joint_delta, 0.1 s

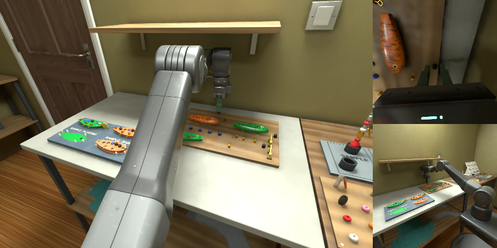R joints -8 70 19 0 90 -91, 812 34 39, 0 0 -100, 99 14 0, 24. Torso joints 338. Base. Camera 67 -121 421, 78 34 -53, 38 -93 -3

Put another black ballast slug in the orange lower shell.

R500500509500490500500 B500500500
